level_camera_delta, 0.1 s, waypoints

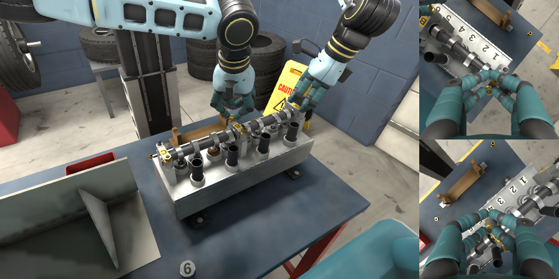R 56 314 467, 7 96 28, 97 0 -23, 0, tips 19 -8 129, 19 7 128, -19 12 130, -19 -12 130. L 224 315 499, -31 94 14, 40 0 92, 0, tips 19 7 127, 19 -5 127, -19 -12 131, -19 12 131. Base. Camera 509, 0 66 75, 100 0 0

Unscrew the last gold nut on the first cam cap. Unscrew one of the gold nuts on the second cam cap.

R500501500500499501500t500507497i500489494m500485493r500517492 L499500499499498500500t500494498i500509496m500519491r500481490 B500500500
